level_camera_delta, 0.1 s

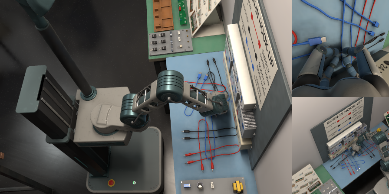R 143 1354 687, 6 88 47, 77 -34 54, 22, tips 0 -19 156, 22 0 157, 0 22 157, -19 0 156. Base. Camera 1377, -14 87 48, 99 16 0

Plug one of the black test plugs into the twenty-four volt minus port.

R497506499500500501493t500501501i495500500m500495500r502500501 B500500500
